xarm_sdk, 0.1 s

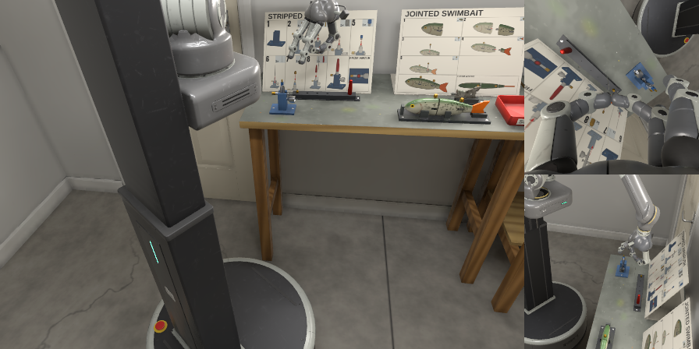R 636 154 1011, -11 3 -99, -98 18 12, 0, tips 0 -12 157, 30 94 176, 0 8 159, -30 95 176. Base. Camera -343 -645 1471, 51 60 -62, 73 -68 -7
arm.set_servo_cartesian([636.0, 153.8, 1010.8, 173.3, 0.5, -100.5])
arm.set_gripper_position(0)
arm.move_thumb(0.0, -12.2, 157.2)
arm.move_index(30.3, 94.4, 176.4)
arm.move_middle(0.0, 8.2, 159.4)
arm.move_ring(-30.3, 95.1, 175.9)
base.move(0.0, 0.0, 0.0)

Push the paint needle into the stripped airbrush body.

arm.set_servo_cartesian([594.3, 174.4, 1031.7, 173.1, 0.0, -109.5])
arm.move_thumb(0.0, -10.4, 156.5)
arm.move_index(30.3, 94.1, 176.6)
arm.move_middle(0.0, 3.5, 157.0)
arm.move_ring(-30.3, 94.9, 176.0)
base.move(0.2, 0.0, 0.0)
